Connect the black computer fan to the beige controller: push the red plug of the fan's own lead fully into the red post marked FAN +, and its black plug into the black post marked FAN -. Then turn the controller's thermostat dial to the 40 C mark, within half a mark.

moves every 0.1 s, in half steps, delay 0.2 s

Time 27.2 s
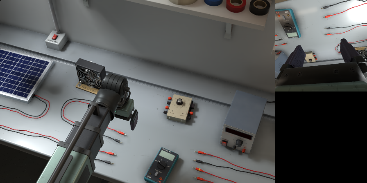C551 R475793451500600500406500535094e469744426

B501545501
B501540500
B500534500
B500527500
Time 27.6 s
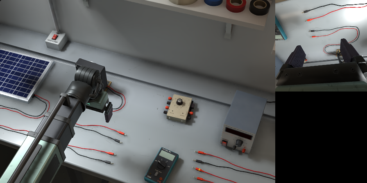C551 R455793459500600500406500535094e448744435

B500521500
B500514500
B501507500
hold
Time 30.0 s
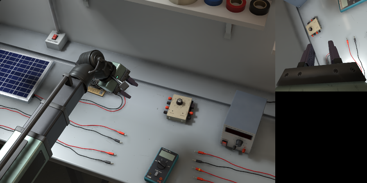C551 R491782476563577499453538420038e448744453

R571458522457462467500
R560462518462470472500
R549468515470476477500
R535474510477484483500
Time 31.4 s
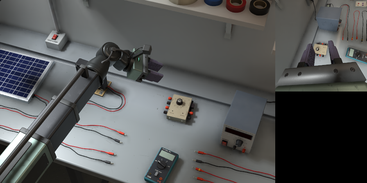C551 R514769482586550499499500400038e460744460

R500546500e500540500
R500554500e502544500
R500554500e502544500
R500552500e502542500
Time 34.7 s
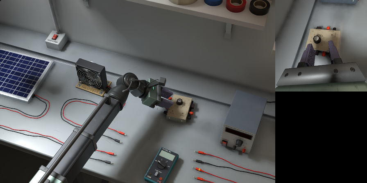C551 R525825496582557498497500400038e473797475

R531506501501500504500
R520504499
R512500499
hold
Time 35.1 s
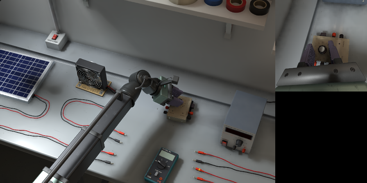C551 R535827498579561498497500400038e483798478

hold
R500500500500500500462
hold
hold
hold
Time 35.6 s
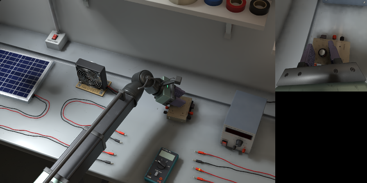C551 R536828498579562498497500400038e484798478

hold
hold
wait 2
R508496492500500498500
R518494481499502496500
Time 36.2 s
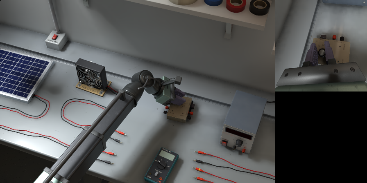C551 R536828498579562498497500400021e484798478

R534494469500504498500
R548496459500506498500
R560496452500510498500
R566498449500510498500
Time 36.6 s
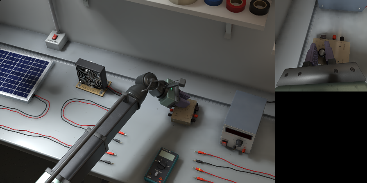C551 R542827493580560496495500400021e487797475

R566500451500508500500
R563502456500506502500
R552504469501504504500
R540506480499502504500
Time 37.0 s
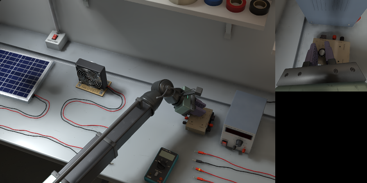C551 R556827482579560491488500401021e500797468

R528504487
R518500491
R511500493500500500500
R507500494
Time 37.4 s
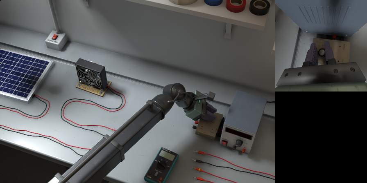C551 R564828477577562490487500401021e509797464

hold
hold
R504502499500500500511
R500502500
R500502500
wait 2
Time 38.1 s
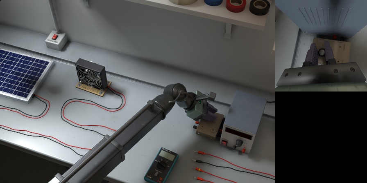C551 R565828477577563490487500401026e510797464

hold
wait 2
R484492502498500492496
R466484504499502488500
R440482500499504488500
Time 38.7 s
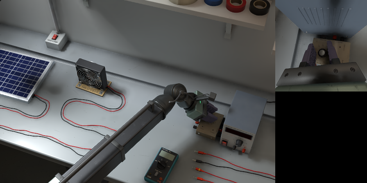C551 R565828477577563490487500401032e510797464

R420484495500508490500
R407488490498512492500
R402494487499514496500
R400496486500514498500
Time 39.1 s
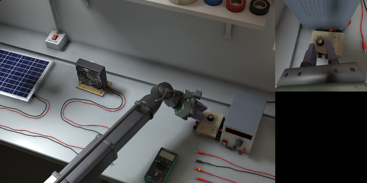C551 R552824477582556487484500401028e497797465

R397498484500514498500
R397500484498516500500
R397502484498516500500
R397502484500516502500
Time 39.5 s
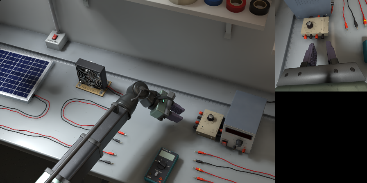C551 R530823474582553478474501403028e477797464

R397504484500516502500
R399504484501514504500
R399506484501514504500
R403510483502514508500
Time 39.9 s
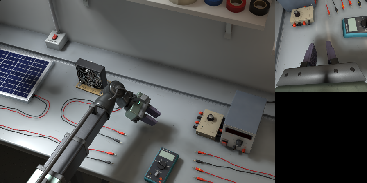C551 R507823471578554469463500407028e458797464

R408516486503512512500
R425524490506508515500
R447528493509502518500
R470526495508500517500
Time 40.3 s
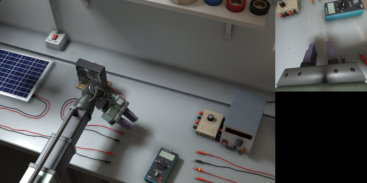C551 R486825468573558463454500411028e442797462

R487518499505500513500
R498510500
R500504500
hold
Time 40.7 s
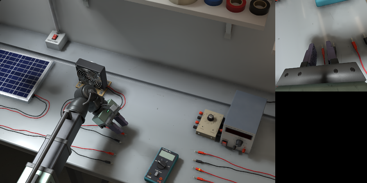C551 R478830466565567466454500411028e438797460

hold
R505500497
R509500496500498500500
hold
R502500500500498500500
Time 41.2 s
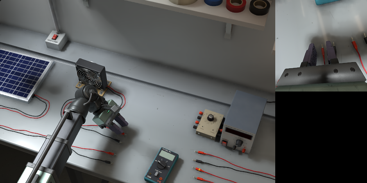C551 R478830466565568466454500411028e438797459

hold
hold
R500502498
R500510498e500510498
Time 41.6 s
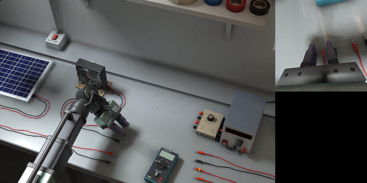C551 R479830466565568467455500411028e439797459

R500522500e500522500
R500530502e500530500
R500526500e500526500
hold
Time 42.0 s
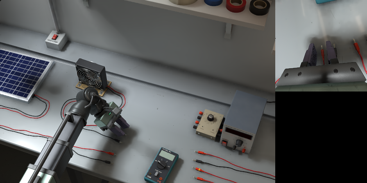C551 R479834466565568467455500411028e439800458

hold
hold
hold
R500500500500500500472
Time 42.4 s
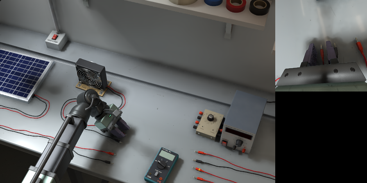C551 R479836466565568467455500411028e439803458

hold
hold
hold
hold
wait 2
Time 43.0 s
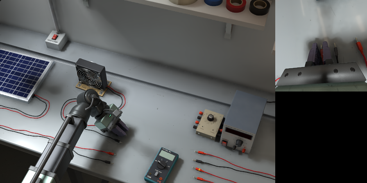C551 R479836466565568467455500411008e439803458

hold
R500498500
R500490500e500490500
R500482500e500482500
R500484500e500484500
hold
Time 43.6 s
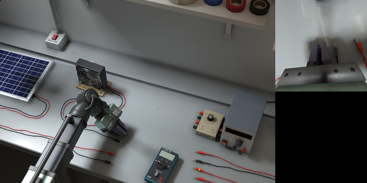C551 R479835466565568467455500411008e439802458

hold
hold
hold
R506492501499500494500
R516482500495500487500
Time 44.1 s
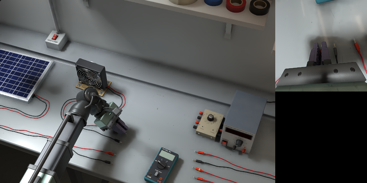C551 R479833466565568467455500411008e439800458

R527470500489500480500
R537462501488500476500
R558462510488500476500
R578468524491498480500
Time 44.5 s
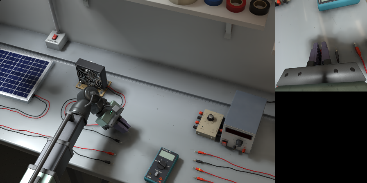C551 R483830466571561464455500411008e439800460

R589482534495498489500
R592492537499498494500
R592500539500496500500
R590504540501496504500
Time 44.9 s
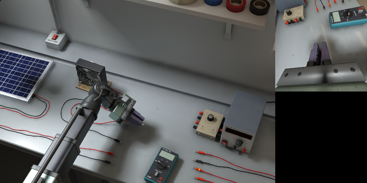C551 R498823470578548461455500411008e450800466

R590508538503498505500
R591512533506498507500
R587518528507496511500
R583524519508496517500
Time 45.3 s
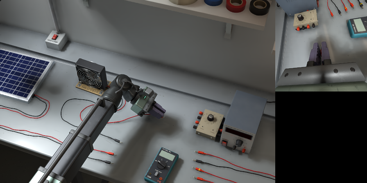C551 R518824478578550462457500410008e468800475

R570532501510498522500
R554536487512500524500
R539526484508500517500
R528514489504500509500
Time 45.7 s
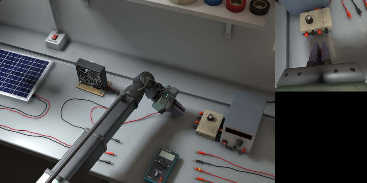C551 R536829481572561466458500409008e487800477

R519506493
R509502496
hold
hold
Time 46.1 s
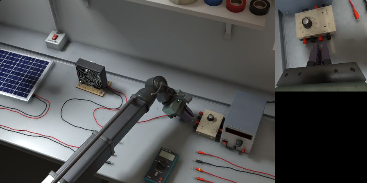C551 R543833479566568469458500409008e496800474

R500500500
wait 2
R504500499
R507500496
R509500496500498500500
R507500496
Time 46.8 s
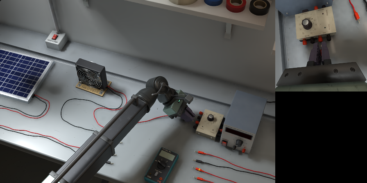C551 R544833478567568469458500409008e496800474

R507500496
R509500496
R511500495
R511500495
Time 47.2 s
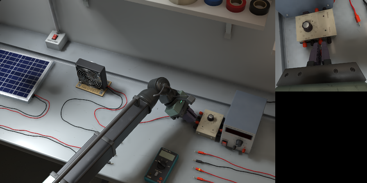C551 R545833477567568470459500409008e498800473

R511500495
R509500496
R508500498
hold
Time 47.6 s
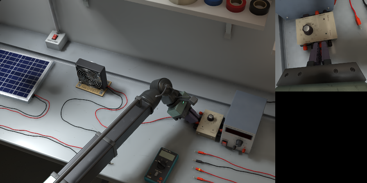C551 R547833477567568470459500409008e500800472

hold
R504500499500500500519
R500500500
hold
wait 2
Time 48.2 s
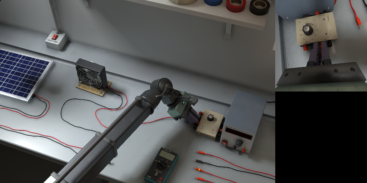C551 R547833477567568470459500409008e500800472

hold
hold
hold
R494490501497500495500
R488480503495500487500
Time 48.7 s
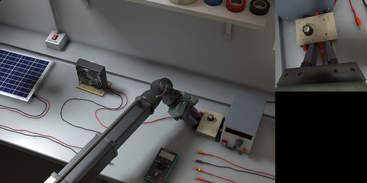C551 R548833476567568470459500409027e500800472

R478470503490500478500
R465464500487500474500
R438466493491502480500
R417474479494502485500
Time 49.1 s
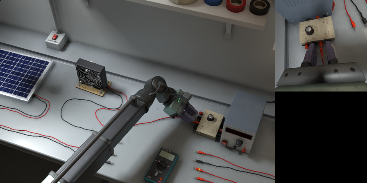C551 R544828477574558466459500409027e495800473

R405484472496502491500
R402492471497502495500
R402496471497502497500
R402500469
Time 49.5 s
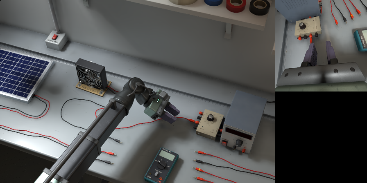C551 R525824473579549463458500409027e476800470

R404504468500502500500
R404504468500504502500
R404506468501504506500
R404512468504502507500
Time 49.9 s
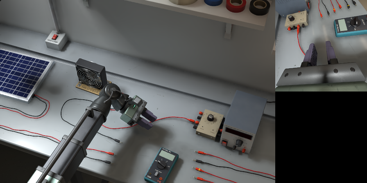C551 R504823466579548462457500410027e457800463

R410520471505502513500
R419528473507502519500
R441532479510502522500
R462534487512502522500
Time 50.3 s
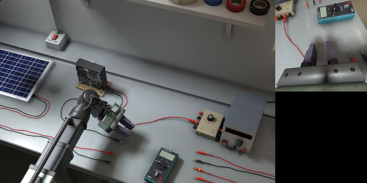C551 R483826460575554463456500410027e439800455

R480528495509500518500
R491518496505500513500
R498510499504500507500
hold
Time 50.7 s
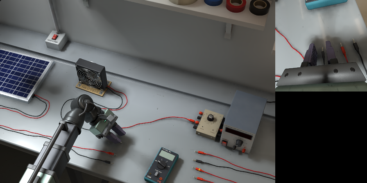C551 R476832457567566467455500410027e435800450

hold
R497500503
R495500505
hold
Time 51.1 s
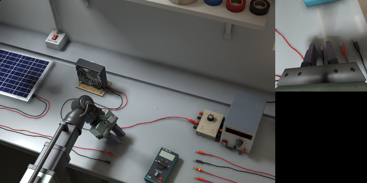C551 R476833457566568468455500410027e435800449

hold
hold
R500504500
R500512500e500512502
R500518500e500516502
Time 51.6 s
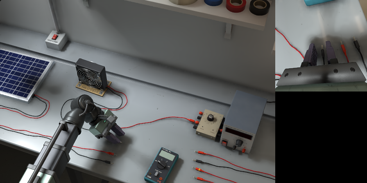C551 R475833458566568468455500410027e435800450

R500514500e500512502
R500504500
hold
hold
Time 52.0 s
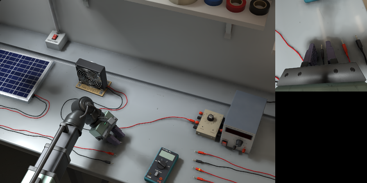C551 R475836458566568468455500410027e435803450

R500500500500502500474
hold
hold
hold
hold
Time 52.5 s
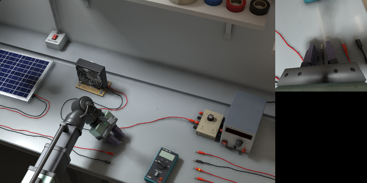C551 R475836458565568467455500411027e435803450

hold
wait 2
R500498500
R500492500e500492500
R500484500e500482500
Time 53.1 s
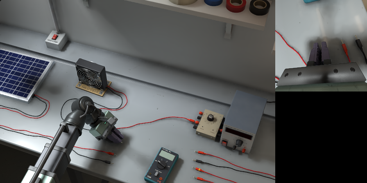C551 R475836458565568467455500411008e435803450

R500482500e500482500
hold
hold
R500500500
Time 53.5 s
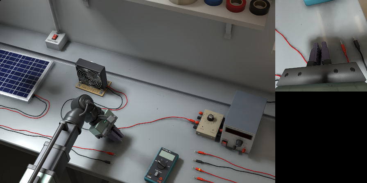C551 R475833458565568467455500411008e435800450

R506492499497500495500
R516480498493500487500
R527470500489500480500
R538462503488498476500
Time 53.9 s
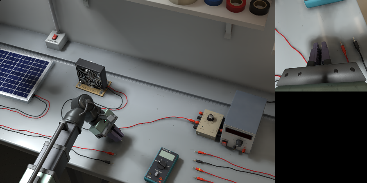C551 R476832457567565466455500411008e435800450

R562462516490498476500
R583468529491498482500
R592482537495498489500
R593492541
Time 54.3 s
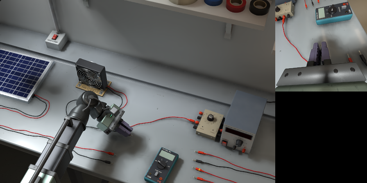C551 R487825460577551461455500411008e439800454

R591500543500496500500
R591506543500496502500
R591508542503496503500
R592512539504496507500
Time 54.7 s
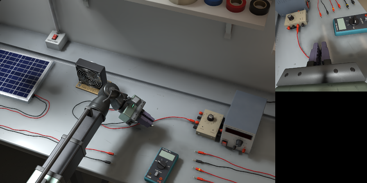C551 R508823468579548462457500410008e456800463

R588516532505496511500
R583524521508498517500
R573532505512498522500
R559536490512498524500
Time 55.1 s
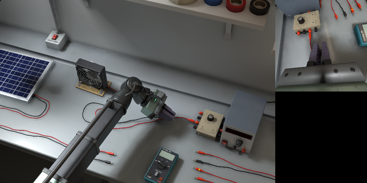C551 R527827476576554465459500409008e474800471

R542526486509500518500
R528516489505500511500
R517506492
R509502496
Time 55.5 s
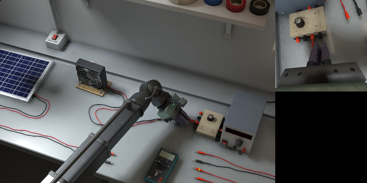C551 R539833474567567470459500409008e490800469

hold
R502500500
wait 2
R503500497
R507500496
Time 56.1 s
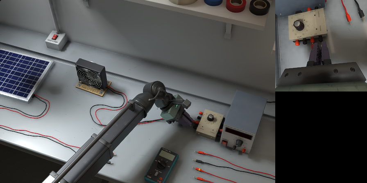C551 R541833473567568470459500409008e493800468

R509500496
R508500498
R508500498
R507500496
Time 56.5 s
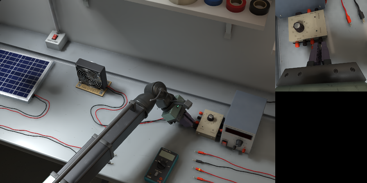C551 R542833472567568470459500409008e494800467

R509500496
R511500495
R511500495
R511500495
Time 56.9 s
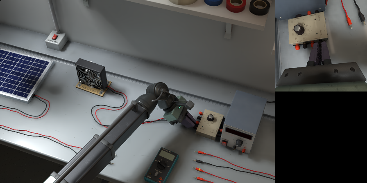C551 R544833472567568470459500409008e496800467

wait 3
R504500499500500498510
R500500500500500498508
hold
hold
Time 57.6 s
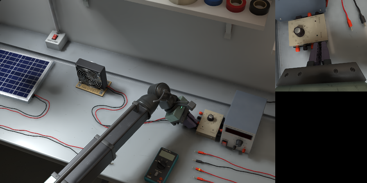C551 R545833471566569470459500409008e497800466

hold
hold
hold
hold
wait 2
